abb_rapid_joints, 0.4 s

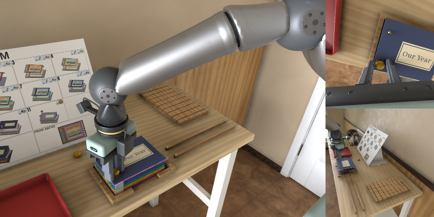R joints -39 48 17 72 -14 62 -143, 462 475 69, 0 0 -100, 35 -94 0, 28. Torso joints 449. Camera 51 685 536, 65 -54 -53, -61 -79 6
MoveAbsJ [-38.5,47.6,17.2,72.2,-14.5,62.2,-143.4], vmax, fine, tool0;
g_MoveTo 27.9;
Set_torso [448.6];

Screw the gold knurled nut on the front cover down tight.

MoveAbsJ [-39.5,47.5,15.4,72.3,-12.9,61.9,-135.7], vmax, fine, tool0;
g_MoveTo 19.9;
